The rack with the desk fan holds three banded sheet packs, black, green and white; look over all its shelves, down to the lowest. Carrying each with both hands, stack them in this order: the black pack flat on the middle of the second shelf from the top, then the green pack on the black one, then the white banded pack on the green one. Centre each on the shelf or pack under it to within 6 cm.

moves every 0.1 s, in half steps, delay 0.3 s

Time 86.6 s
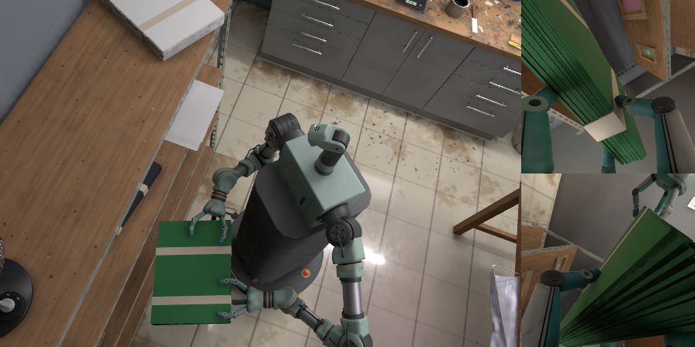C564 R506910371476523406487403479087t500480640i559538646m444530646e560934471 L523908313401515502515599499082t500519640i554466647m444469647e632871274

R454376520500506506500 L446388514501506502500
R446386527500506511500 L436396522498506507500e436466488
R439396536497506514500 L427404532497506510500e418476493
R429418550494508519500 L416422545493506515500e401496499
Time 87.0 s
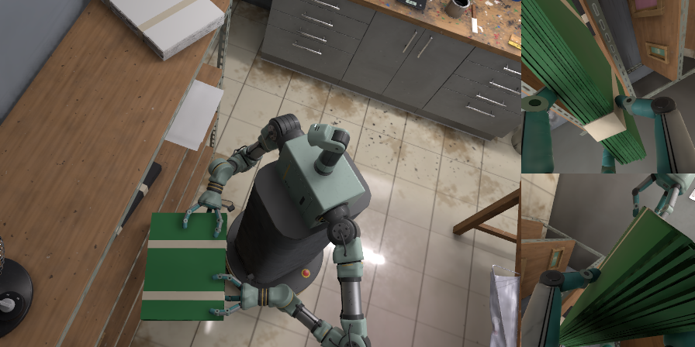C564 R500892372474526407485404477086t500480640i559538646m444530646e539930465 L515891314401516505516599501082t500519640i554466647m444469647e628864271

R423440561491508523500 L410440556492508518500e390512508
R423462572490510523500 L405460564491510521500e382526517
R425478580491512521500 L403476571492510518500
R432490586492516518500 L402486576492514514500
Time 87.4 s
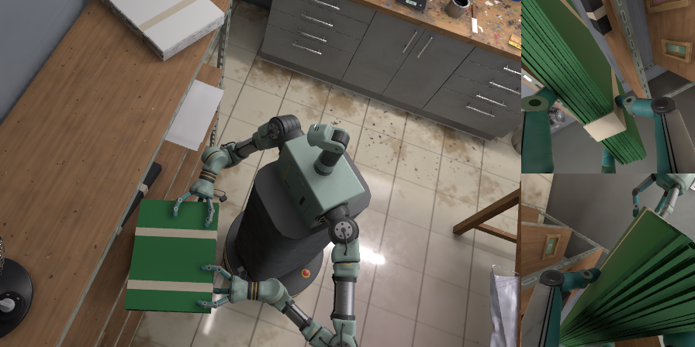C564 R489878379470524408491403478086t500480640i559538646m444530646e525923467 L503879320401509508509600500082t500519640i554466647m444469647e615862271

R437496588494518513500 L403494577493516509500
R442500590495518510500 L404498579494518507500e388514538
R446500589497520508500 L405502581495518504500e392510541
R451502589498522505500 L406506580498520501500e394506547
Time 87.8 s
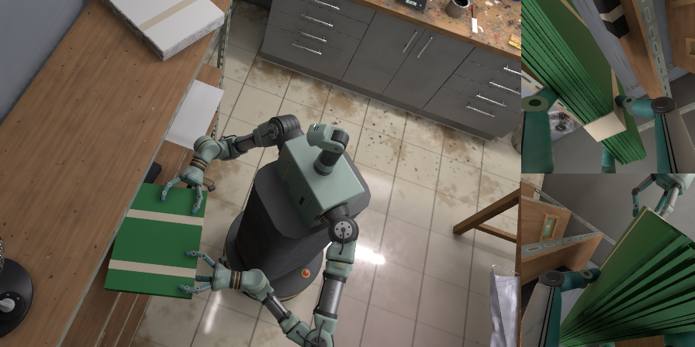C564 R478877391462518409498402481086t500480640i559538646m444530646e527923476 L487876331401502514501600497082t500519640i554466647m444469647e597867275

R452504589500522504500 L406508580498520501500e401506548
R456506587499522503500 L409510582499520498500e403504554
R457506585501522502500 L410512579499520498500e406502557
R460508581501522502500 L414512578499520498500
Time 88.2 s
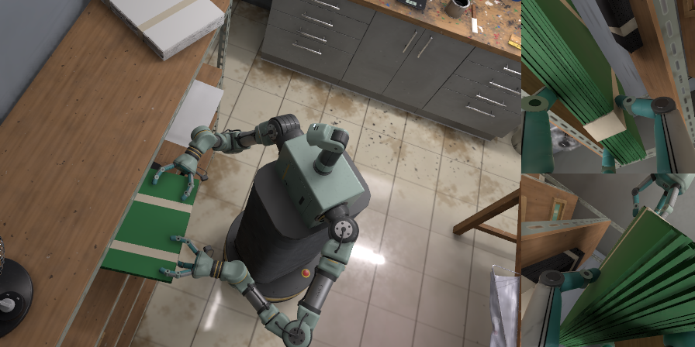C564 R469878405452517414497402482086t500480640i559538646m444530646e531922483 L472878344403501525500600496082t500519640i554466647m444469647e581869282

R463508576501520502500 L418516572499520498500
R466512569501518502500 L427518566499518496500
R470514561500516500500 L435522559499516496500
R475520552500514500500e525506514 L444526549499514496500
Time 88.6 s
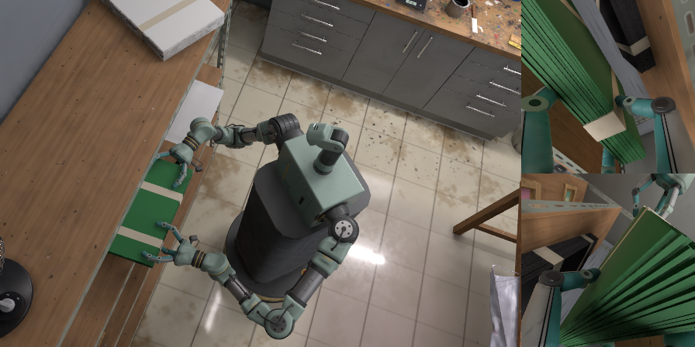C564 R462880418443519420493402482086t500480640i559538646m444530646e534922489 L458880357407501535500600497082t500519640i554466647m444469647e567870291

R480528544500512500500e530508510 L454534541499510496500
R486536531499510498500e531512503 L466540530498508494500
R493544520e535516495 L479546519
R498546511499504498500 L490548508496502495500
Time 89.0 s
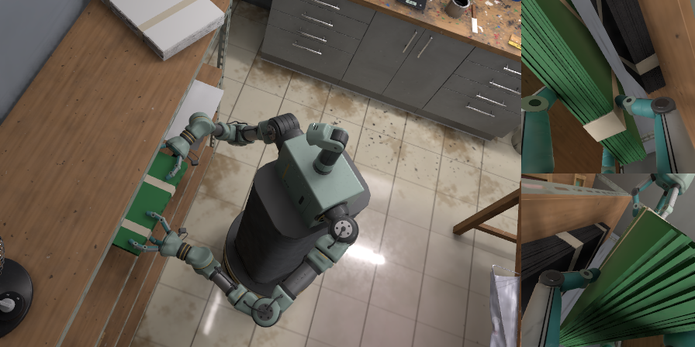C564 R457884426438521425490402482086t500480640i559538646m444530646e538922492 L448885367410504543503600498082t500519640i554466647m444469647e559874300

R500544506497502499500 L496546501496502495500
R503540503497502499500 L500542500496500495500
R503532503497502499500 L502534499
R505520502 L504524499497500497500
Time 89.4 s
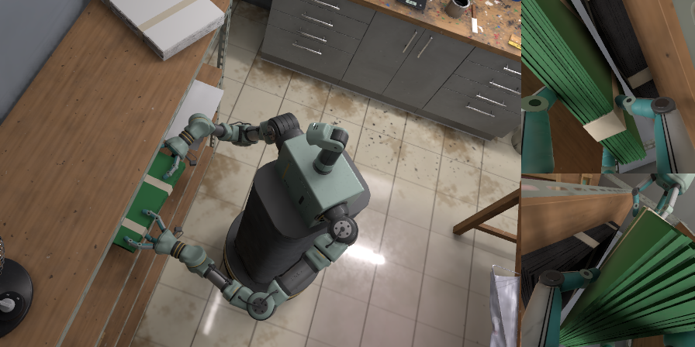C564 R455892429436523426486403482086t500480640i559538646m444530646e543924492 L446893369411507545506600497082t500519640i554466647m444469647e557878304

Rm501501501
R504504500500500500500
Rm501498501
Ri491489502m502494501
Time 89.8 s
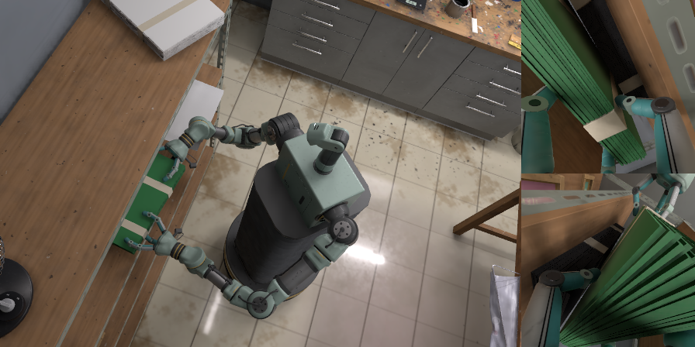C564 R455896429436522427486402483087t500481640i560537646m445533646e546926490 L446897370411508545507600497082t500519640i555466647m445468647e557881306

Rm502490501
R504498499t500516491i493492502m502492501 Lt500484491i500502500m500500499
Rt500506497i498497501m500498500 Lt500494497i500501500m501500500
Rt500499500i501500500m499501500 Lt500501500i501500500m499500500
Rt500499500i502501500m498502500 Lt500504501i501502501m498502501
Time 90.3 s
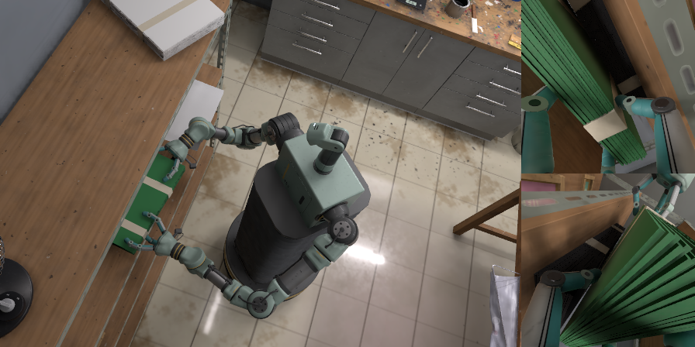C564 R455897429436522427485402483087t500481640i560537646m445535647e546926490 L446897370411508545507600497082t500519640i555466647m445468647e558882306

R504498499t500499499i503502500m496502500 L502498499499500498500t500504500i503501501m496501501
Rt500499499i504502500m495503500 L502498499t500502500i504500501m495500501
Rt500476503i509504500m488505499 Lt500525504i513496500m488495500
Rt500461503i506502501m491503500 Lt500542503i512496499
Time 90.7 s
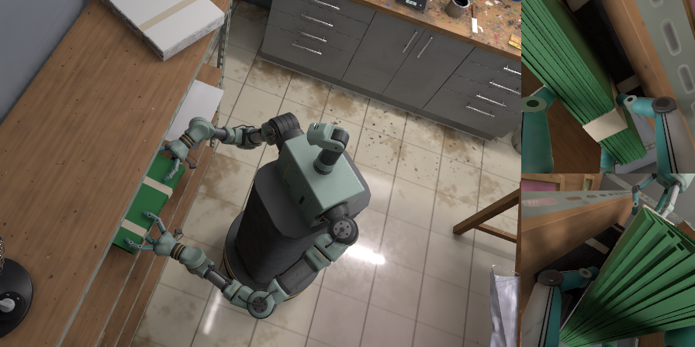C564 R455897429436522427486402483092t500477642i562538646m444536647e546926490 L446898369411509545508600496088t500523641i556463647m444466647e557881306

Rt500456501i501499501m495500500 Lt500541502i507498499
Rt500462497i496497501m502497500 Lt500521501i499501500m500500499
Rt500486499i494496500m505496500 Lt500503501i496503500m504502500
R504500499t500502501i494496500m506496500 L503500501i495503500m505503500
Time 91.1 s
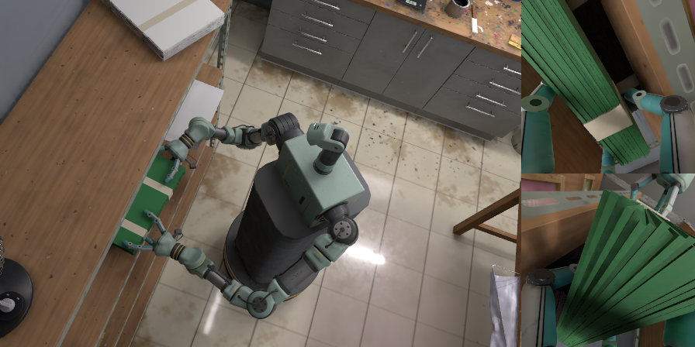C564 R455897429436522427486402483125t500448645i570542646m433540646e546926490 L445898369411509545508600496125t500553646i568460647m432461647e557881306

R506504498t500505502i494496500m505496500 Li495504500m505503500
Rt500506502i494496500m505496500 Lt500502500i495503499m505503499
Rt500505501i494497500m505497500 Li495503500m506503500
Ri495497500m504498500 Li494503500m506503500
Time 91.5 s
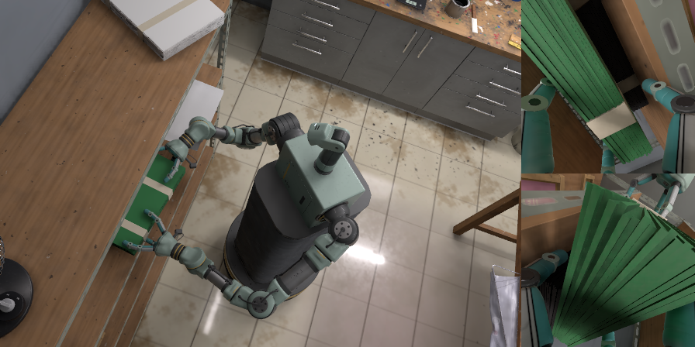C564 R455896430436522427486403483126t500431645i563537646m439536647e546926491 L446898369411509545508600496123t500561647i564463647m436463647e557880306

Lt500505500i495503500
Lm503502500
Ri499499500 Lt500505499
R508494505 L510498498
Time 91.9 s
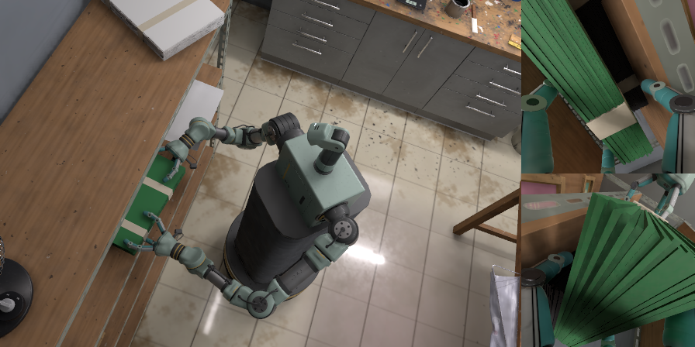C564 R456897429436522427485403483113t500437647i557533646m444532647e547926490 L445898369411510545508600496113t500561647i558467647m443467647e557880306

R516490515 L521492492
R528484528 L537488484t500504499
R539480541 L550480479
R546480549 L559480475
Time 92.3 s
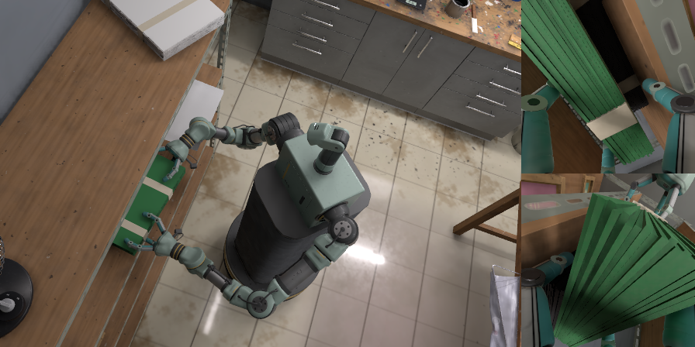C564 R456897430436522427485403483112t500437647i556532646m444532647e547926491 L446897369411509545508600496111t500564647i555468647m444468647e557880305

R548486554 L562484472t500498501e541486455
R545490551 L558492474t500497501e540490459
R539494545 L549494477
R529496532 L534496483
